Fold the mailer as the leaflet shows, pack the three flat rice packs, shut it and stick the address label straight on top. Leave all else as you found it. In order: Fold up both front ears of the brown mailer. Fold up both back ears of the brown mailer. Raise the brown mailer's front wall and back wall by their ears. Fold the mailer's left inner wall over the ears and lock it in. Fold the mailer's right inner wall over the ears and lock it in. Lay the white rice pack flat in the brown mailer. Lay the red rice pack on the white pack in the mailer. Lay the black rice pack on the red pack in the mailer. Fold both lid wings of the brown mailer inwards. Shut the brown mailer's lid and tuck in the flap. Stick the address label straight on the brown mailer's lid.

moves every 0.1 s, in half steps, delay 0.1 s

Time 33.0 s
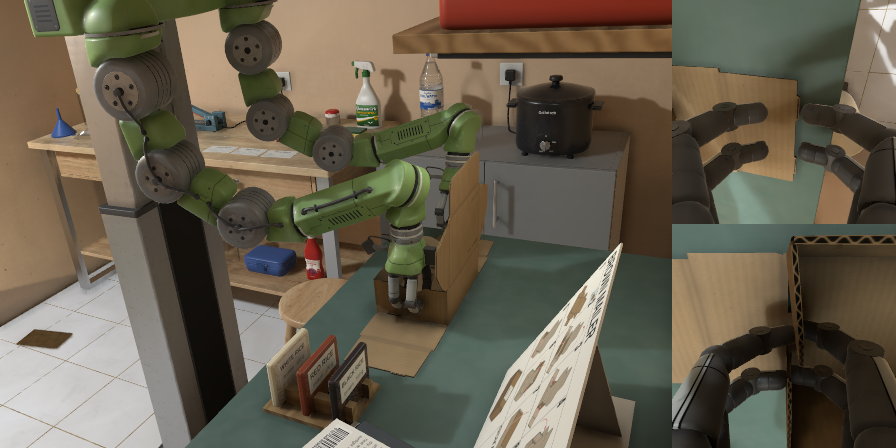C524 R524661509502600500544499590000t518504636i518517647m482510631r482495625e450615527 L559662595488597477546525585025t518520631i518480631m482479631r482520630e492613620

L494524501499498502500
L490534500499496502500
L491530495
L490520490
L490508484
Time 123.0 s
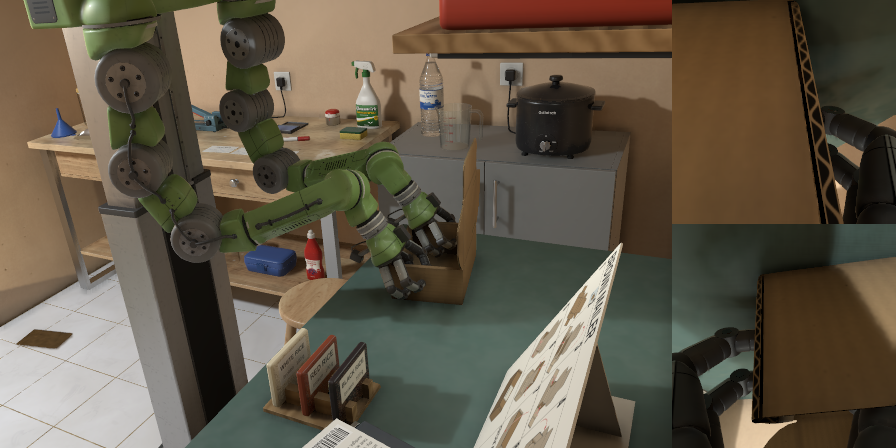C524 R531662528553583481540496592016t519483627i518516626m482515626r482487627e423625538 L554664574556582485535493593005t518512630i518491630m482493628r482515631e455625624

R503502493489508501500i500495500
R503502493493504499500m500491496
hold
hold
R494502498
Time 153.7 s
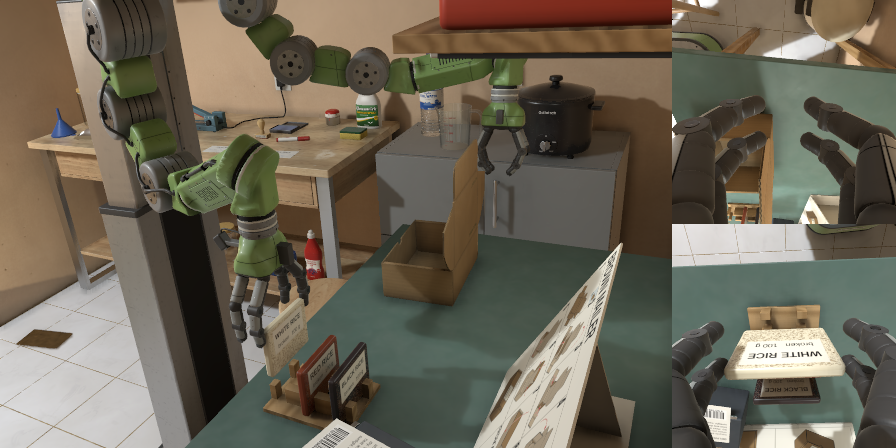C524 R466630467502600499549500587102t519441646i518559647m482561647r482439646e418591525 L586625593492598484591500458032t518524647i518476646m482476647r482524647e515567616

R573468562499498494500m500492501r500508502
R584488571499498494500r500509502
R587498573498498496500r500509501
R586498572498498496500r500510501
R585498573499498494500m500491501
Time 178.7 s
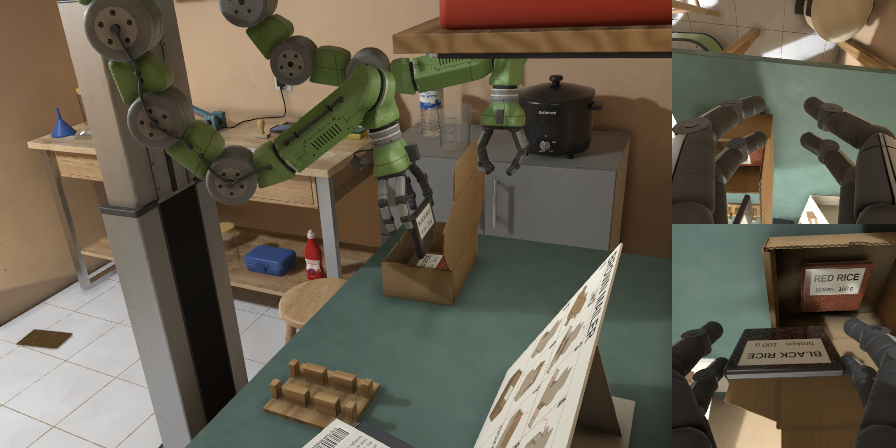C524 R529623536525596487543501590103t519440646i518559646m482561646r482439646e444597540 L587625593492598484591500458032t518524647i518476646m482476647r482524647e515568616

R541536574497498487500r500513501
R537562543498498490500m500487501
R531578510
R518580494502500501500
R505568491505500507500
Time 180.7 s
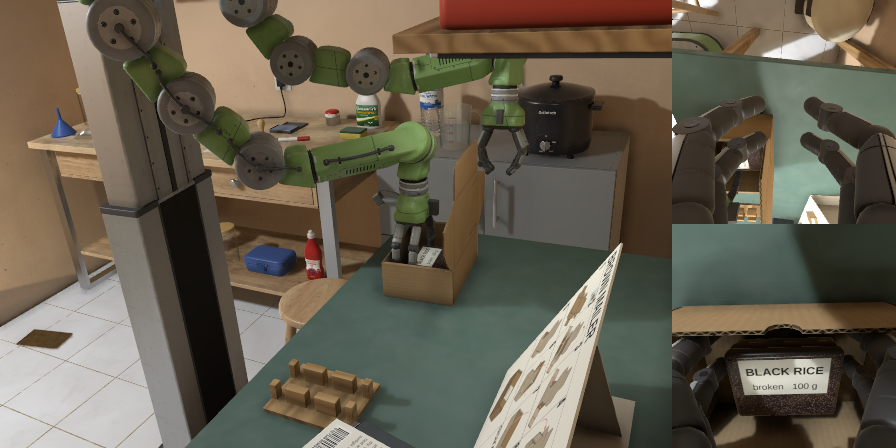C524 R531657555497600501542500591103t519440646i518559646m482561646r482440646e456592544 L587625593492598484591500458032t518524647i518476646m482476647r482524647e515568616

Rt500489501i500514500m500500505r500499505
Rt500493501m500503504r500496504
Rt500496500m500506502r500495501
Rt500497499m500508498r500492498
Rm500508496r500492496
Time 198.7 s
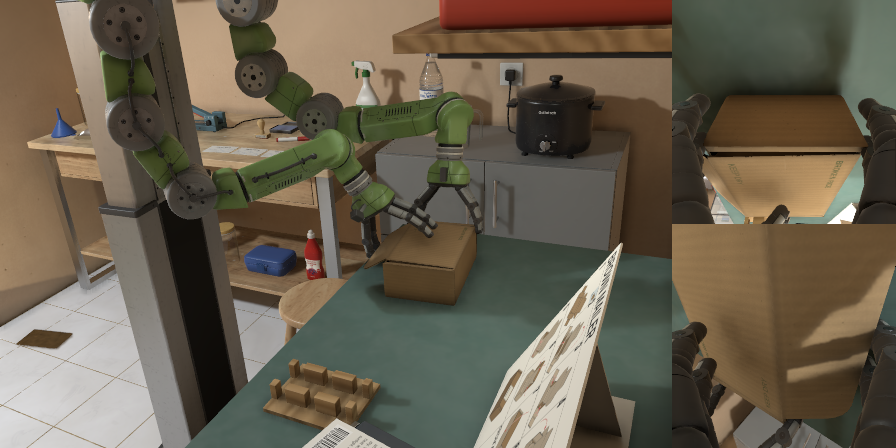C524 R526651560553584486423554534126t519426646i518576645m482575646r482426646e420604542 L553652579489597476591500458126t518572647i518428647m482422644r482578644e485592616

R522464489i500496502
R527452489m500496502 L497502500500500500500
R527448489i500493503
R528448487m500494503
R528450487i500492503m500493503
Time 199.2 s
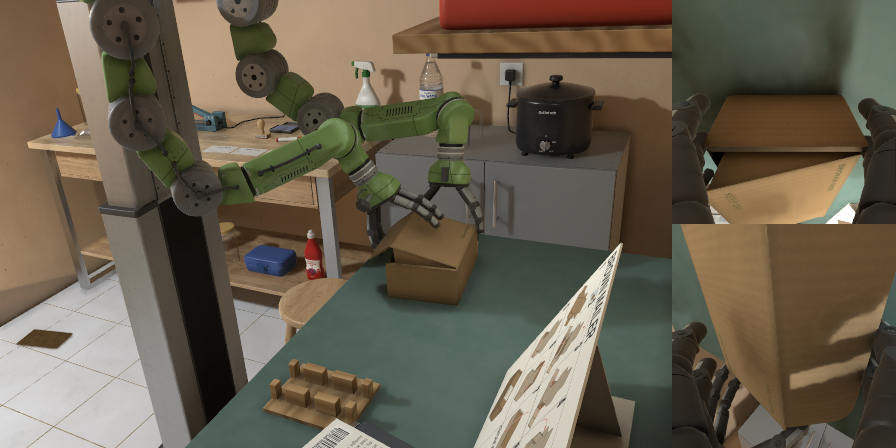C524 R530644558553584486423554534126t519426646i518577645m482577645r482426646e424602543 L553652579489597476591500459126t518572647i518428647m482423644r482579644e486591616

R530452485i500493503
R533458485i500494503m500494502
R541472481m500495502
R543488478
R546496478
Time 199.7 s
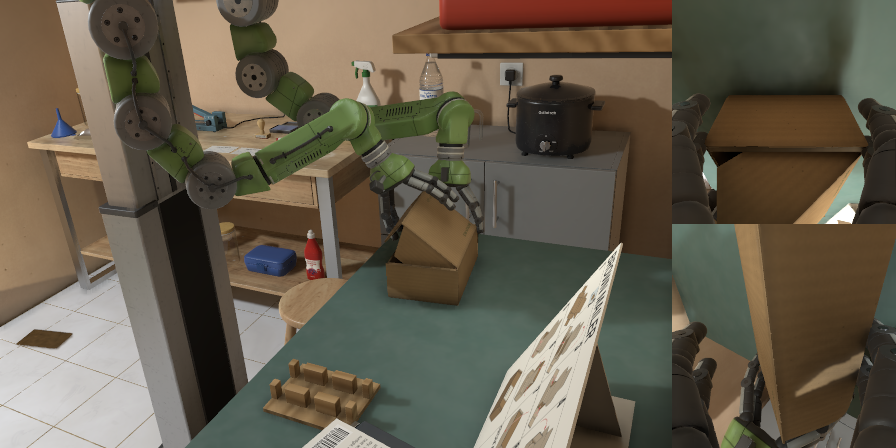C524 R536635555553584486423554534126t519426646i518573647m482572647r482426646e432600544 L553652579489597476591500459126t518572647i518428647m482423644r482579644e486592616

R543500478i500497501m500498501
R527500486m500499500
R505500494i500498500m500500501
R477496507i500499500m500501500
R455492518
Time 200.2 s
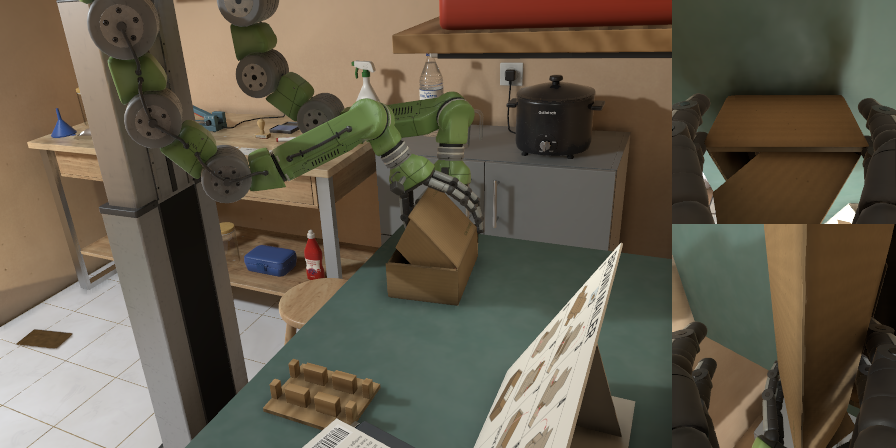C524 R546635551553584486423554535126t519426646i518572648m482572648r482426646e439598544 L553652579489597476591500459126t518572647i518428647m482422644r482579644e485592616

R446486523i500501500
R447480524
R451470522i500501499
R452462521500500503500i500502499m500501499
R457450519504502508500
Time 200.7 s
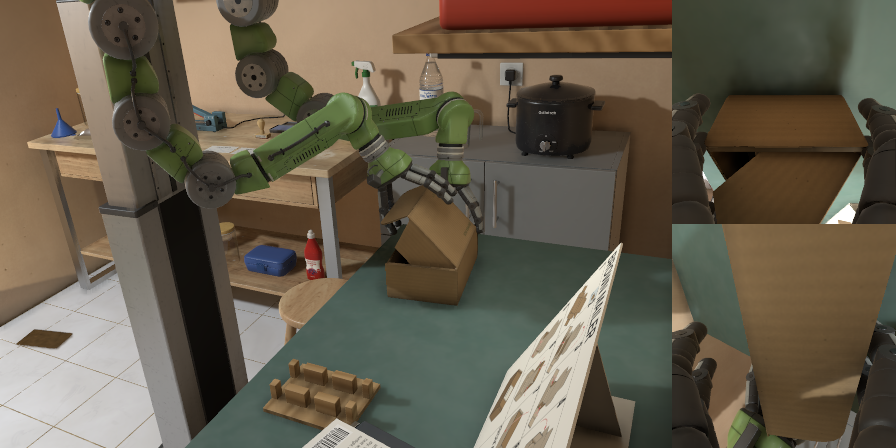C524 R534630556554583486424555534126t519426646i518572647m482573648r482426646e430600544 L553652579489597476591500459126t518572647i518428647m482422644r482579644e485592616

R461442517506502512500
R481430508507500516500
R500430500508500519500m500501500
R508450496506500512500
hold
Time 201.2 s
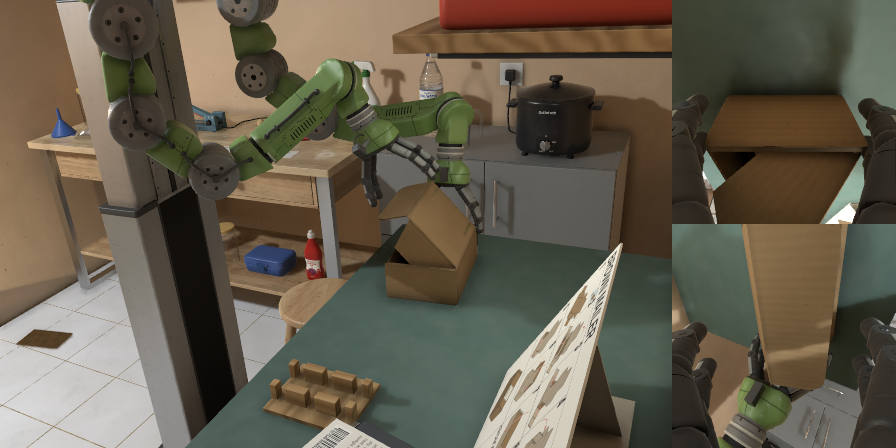C524 R528616559544589489419545537126t519426646i518574647m482574647r482426646e434595546 L553652579489597476591500459126t518572647i518428647m482422644r482579644e485592616

hold
R496498499
hold
hold
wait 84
R523492490500498503500
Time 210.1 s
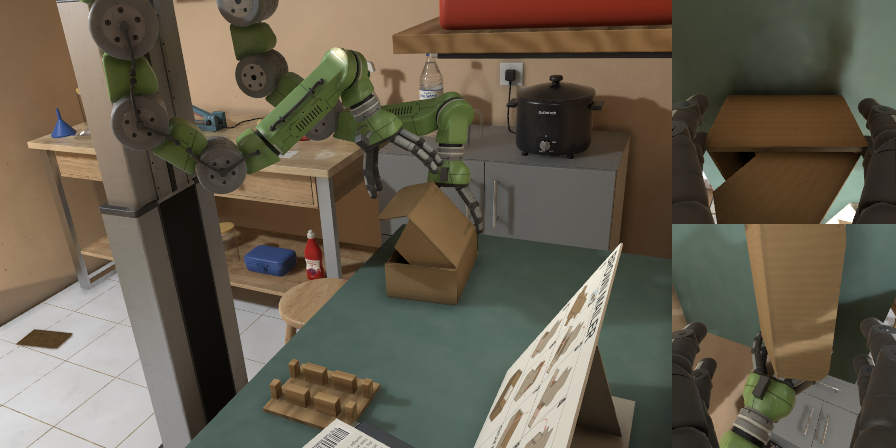C524 R528613559543590490418543537126t519426646i518574647m482574647r482426646e436593546 L553652579489597476591500459126t518572647i518428647m482422644r482579644e485592616

R549486481502496504500
R557486477
R543498481502496501500
R518514491500496500500
R496530499
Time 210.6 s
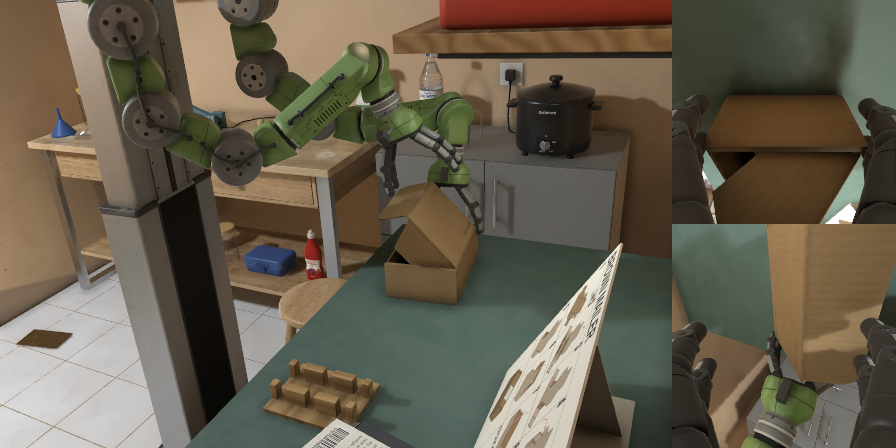C524 R538612555540591492416540536126t519426646i518574647m482574647r482426646e446590546 L553652579489596476591500459126t518572647i518428647m482422644r482579644e485592616

R487540503500500497500
R494542501
R505542497500500500500
R513540493502500504500
R520536491504500508500
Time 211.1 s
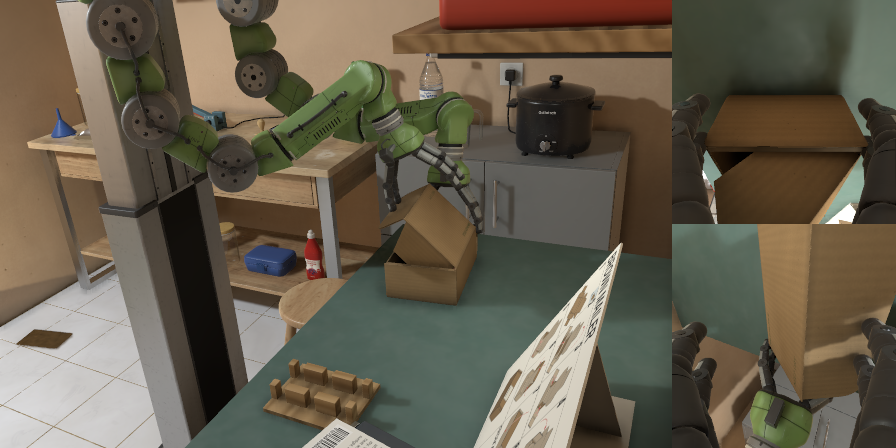C524 R538621555541591492416541535126t519426646i518575646m482574647r482426646e443593545 L553652579489597476591500459126t518572647i518428647m482422644r482579644e485592616

R524534489506500512500i500498501
R528530487506500512500
R527526486505500509500i500496501
R518516491i500496502
Ri500495502m500498500
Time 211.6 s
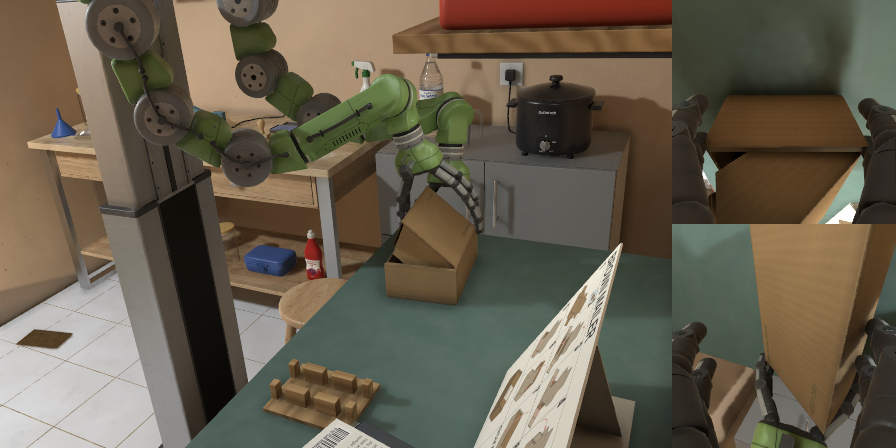C524 R544629553532595496412531536126t519426646i518577645m482575646r482426646e451590544 L553652579489597476591500459126t518572647i518428647m482422644r482579644e485592616

Ri500495502
R498498499498500499500i500494502m500497501
Ri500494502m500497501
Ri500494502
Ri500493503m500497501
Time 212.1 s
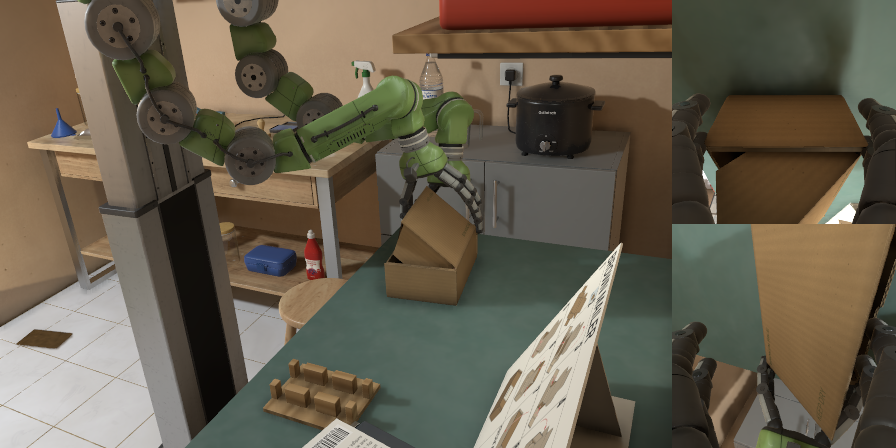C524 R546631552530595496412529537126t519426646i518576646m482575646r482426646e452589544 L553652579489597476591500459126t518572647i518428647m482422644r482579644e485592616

hold
Rm500497501
Rm500497502
hold
hold
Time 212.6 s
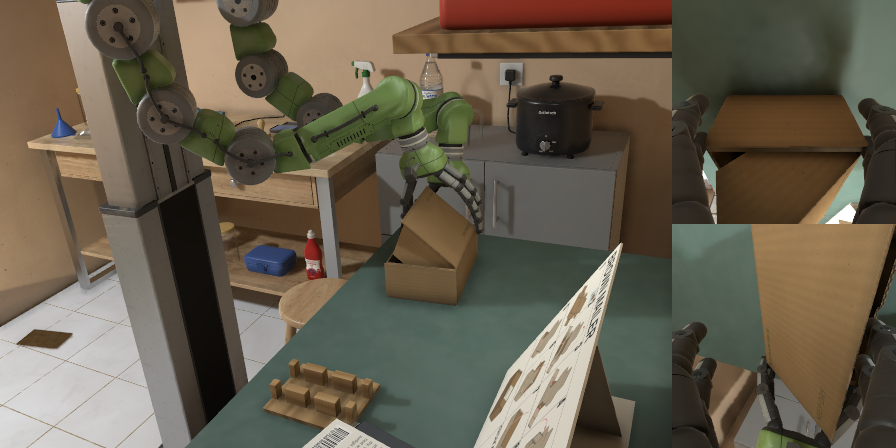C524 R546631552530595496412529537126t519426646i518574646m482574646r482426646e452589544 L553652579489597476591500459126t518572647i518428647m482422644r482579644e485592616

hold
Ri500494502
hold
hold
Ri500494502m500499500
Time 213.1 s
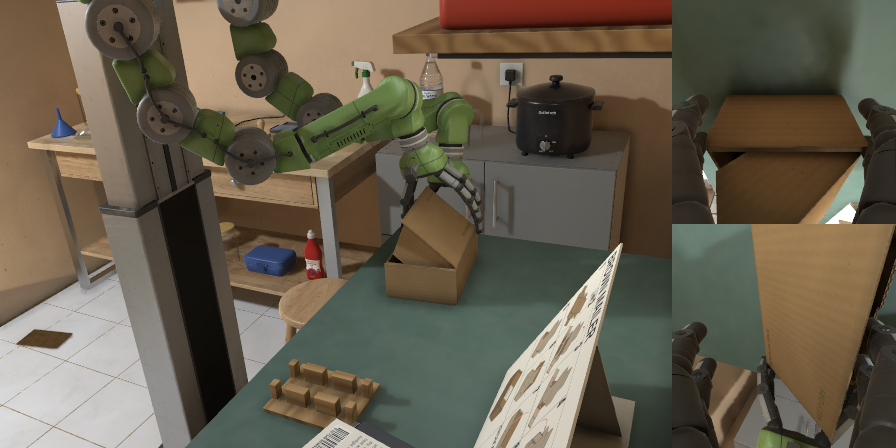C524 R546631552530595496412529537126t519426646i518574647m482573647r482426646e452589544 L553652579489597476591500459126t518572647i518428647m482422644r482579644e485592616

hold
Ri500495502
hold
Rt500503500r500501499
Rt500505501r500506501
Rt500523506r500515504
Rt500523506r500515504
Rt500523505r500515503
Rt500523502r500515502
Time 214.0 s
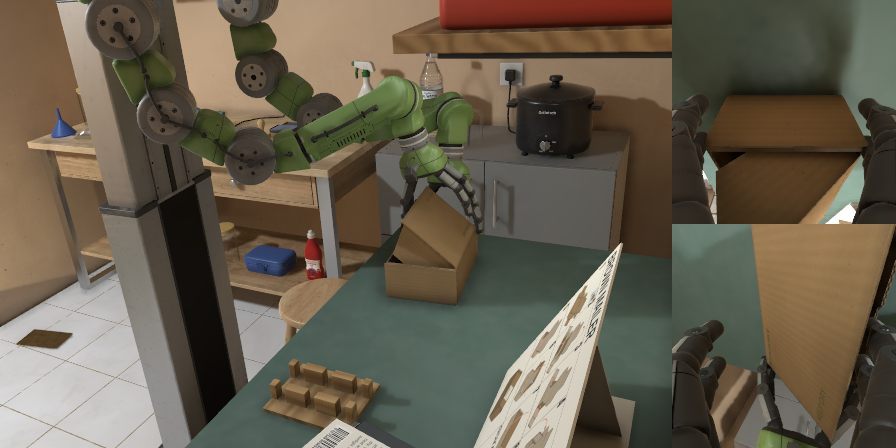C524 R546631552530595496412529537113t519444651i518574647m482573647r482437649e452589544 L553652579489597476591500459126t518572647i518428647m482422644r482579644e485592616

Rt500523500r500515501
Rt500523499r500515501
Rt500523497r500515500
Rt500524494r500515499
hold
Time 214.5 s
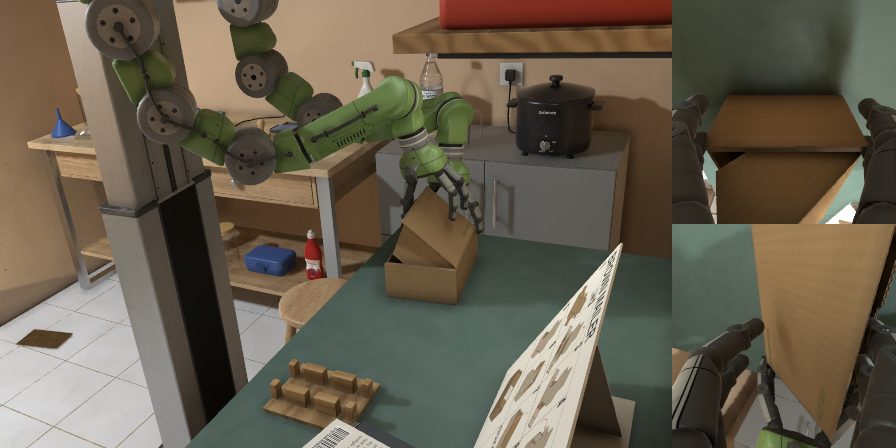C524 R546631552530595496412529537079t519479652i518574647m482573647r482459651e452589544 L553652579489597476591500459126t518572647i518428647m482422644r482579644e485592616

hold
hold
hold
hold
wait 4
R498500499502500501500
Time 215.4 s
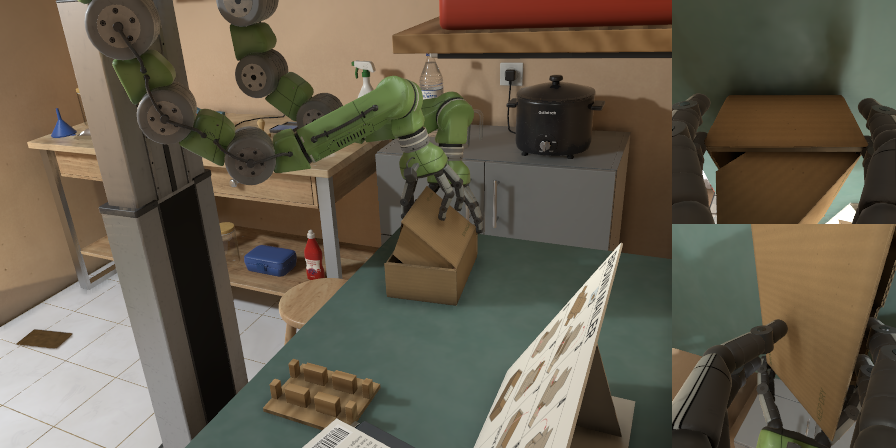C524 R546631552530595496412529537062t519496647i518574647m482573647r482469650e452589544 L553652579489597476591500459126t518572647i518428647m482422644r482579644e485592616

R500510497505500509500
R500518497507500516500
R498522499506500515500t500513490r500514497
R493522499
R485518503496498489500t500511490r500514497
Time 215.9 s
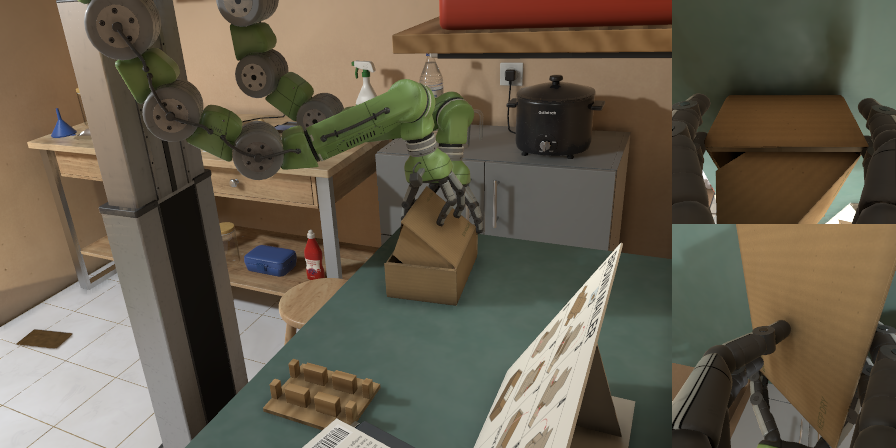C524 R546635552521598500409519538056t519501643i518573647m482573647r482475649e457587543 L553652579489596476591500459126t518572647i518428647m482422644r482579644e485592616

R478516508490500477500t500511490r500514496
R475516508490500477500t499513488r500513495
R479516506494500485500t499513489r500513495
R487512503498500493500t499509494r500513494
Rt500503502r500512494
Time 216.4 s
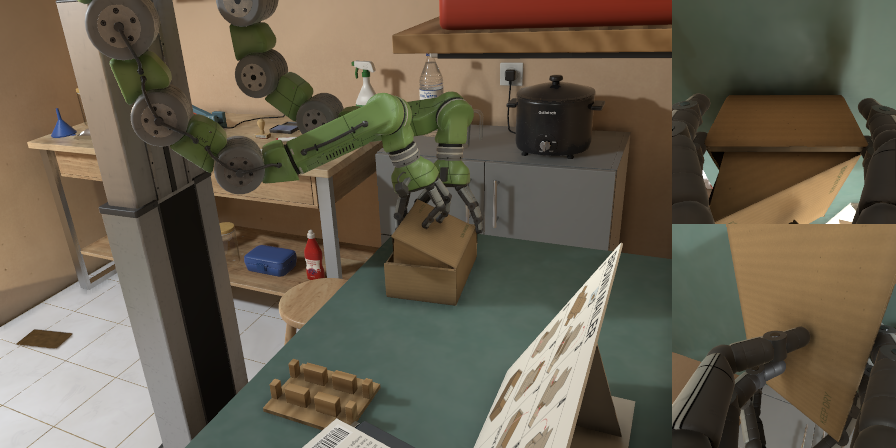C524 R542638553534594495413534536043t518514631i518573647m482573647r482495643e446594544 L553652579489597476591500459126t518572647i518428647m482422644r482579644e485592616

Rt501499504r500509494
hold
hold
R493506502505500509500
R486512504511500522500
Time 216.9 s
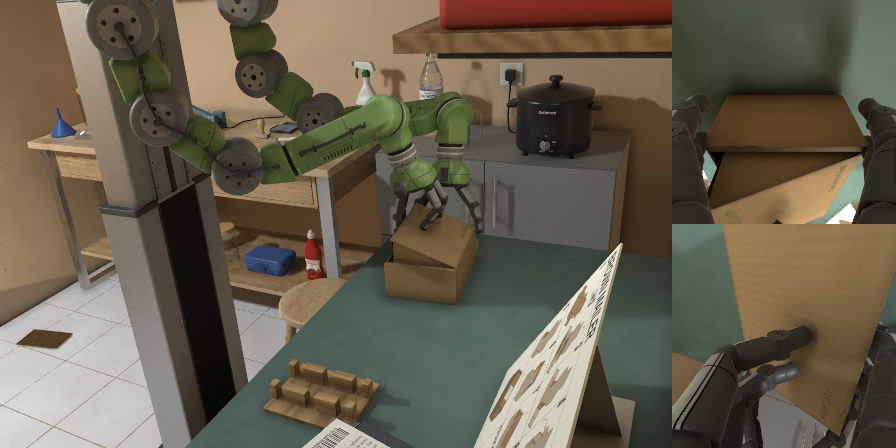C524 R542639553534594495413534536042t518515633i518573647m482573647r482506636e445594544 L553652579489597476591500459126t518572647i518428647m482422644r482579644e485592616

R479516506511500524500
R475516508509500520500
R470518512505500517500t500492503r500503497
R470516515501502511500t499487505
R472522513498502509500t499484507r500502497
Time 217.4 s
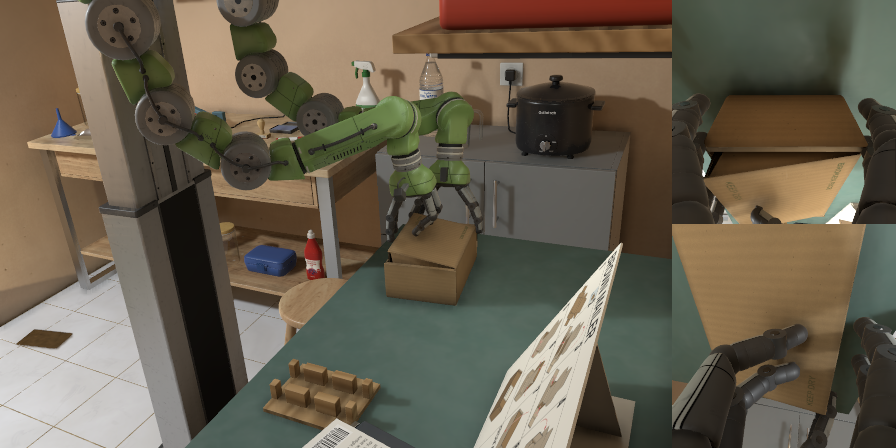C524 R536643556516599501409515538044t519509636i518569649m482573647r482507635e450592544 L553652579489596476591500458126t518572647i518428647m482422644r482579644e485592616

R477526510498500506500t499487507
R485530506499500507500t499495504
R489530504502500507500
R493522502503500505500
hold
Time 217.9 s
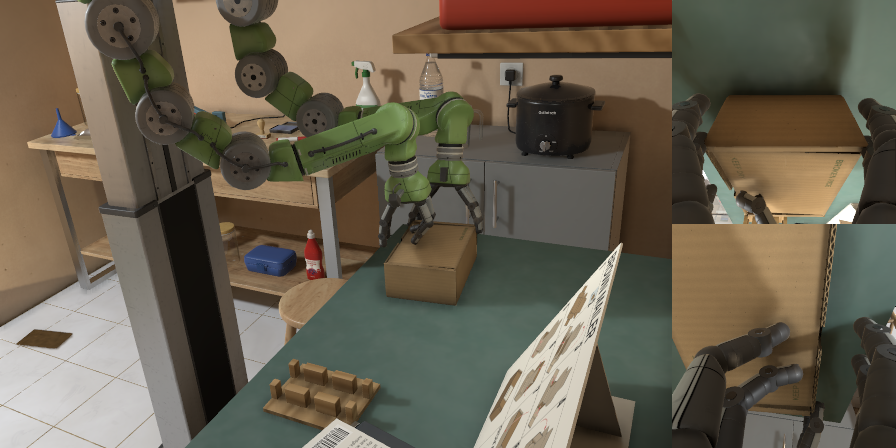C524 R533647557511599500408510538055t518498641i518569649m482573647r482508633e450592545 L553652580489597476591500458126t518572647i518428647m482422644r482579644e485592616

R490522502
hold
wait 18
Lt500506497i500493497m500543508r500456509
Lt500512494i500488494m500535508r500464508
R489522504 Lt500517490i500483490m500527505r500472506
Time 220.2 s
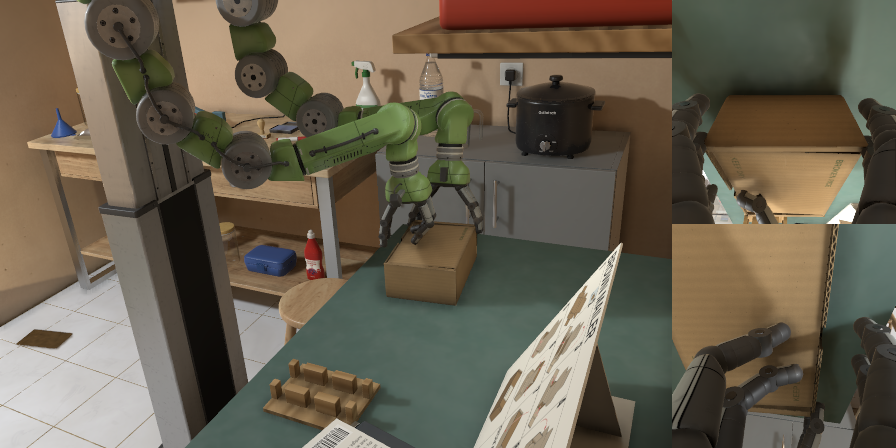C524 R533647557511599500408510538054t518498641i518569649m482573647r482508633e450592545 L553652580489597476591500458126t518573647i518427647m482422644r482579644e485592616

Lt500519487i500481488m500516503r500482504
Lt500518485i500480486m500504501r500494502
R489520504t499498503 L499498502i500485490m500498500r500499501
R490500502 L501484511500498500500m500494498r500504499
R494476501505502504500 L507468523500494500500m500490496r500508497
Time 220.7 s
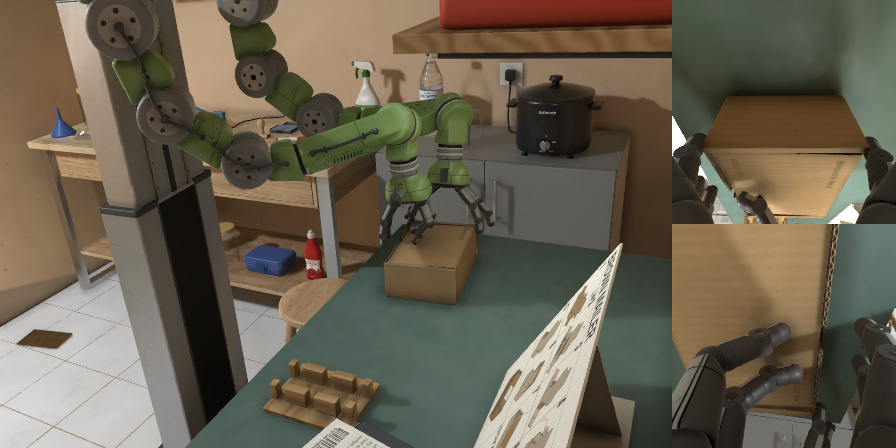C524 R533647557511599500408510538054t518498641i518569649m482573647r482508633e450592545 L553652580489597476591500458126t518599629i518401631m482421642r482581642e485592616

R501456498505502504500 L514452534m500486492r500511494
R510438498 L516446541500496500500m500483489r500515490
R507440495503500503500 L516442547m500486490r500514490
R507444495502500504500 L516444547r500511492
R504464495 L512462530
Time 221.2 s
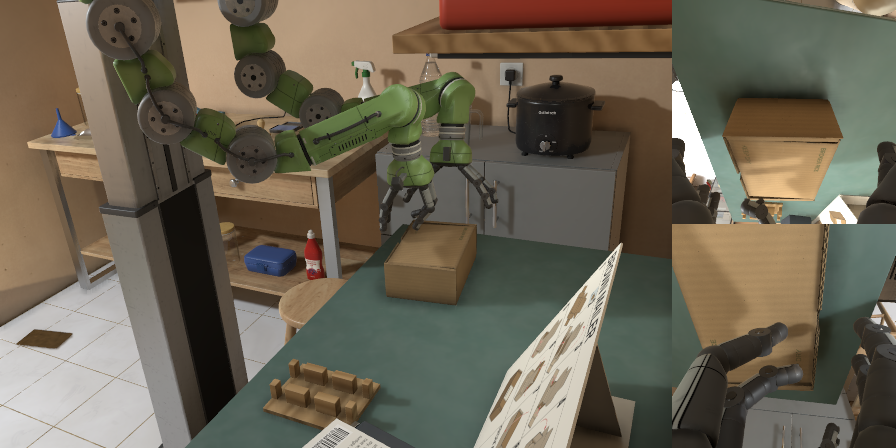C524 R533637557508600503408506539056t517496644i518569649m482573647r482508633e453588544 L556641588490596476592500462126t518600628i518397628m482402632r482596633e487589619

R501484498 L504484511
Lm500499499
hold
hold
hold
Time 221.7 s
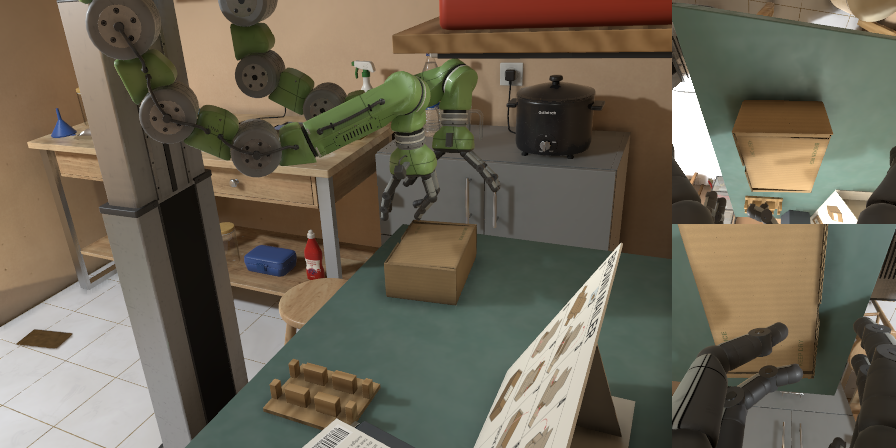C524 R534632557506600503408505539056t517496644i518569649m482573647r482508633e455586544 L558636592490597476592500461126t518600628i518397628m482398629r482602629e489586620

hold
L496500499
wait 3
R489490476492504488500t501482503i500499498m500496500r500470514 Lt500494505i500507504m500507504r500494503
R483482451482508475500i500494498m500490500 Lt500488510i500513508m500513508r500488507
R479482437478510470500i500493498m500490499 Lt500488510i500513508m500513508r500487508
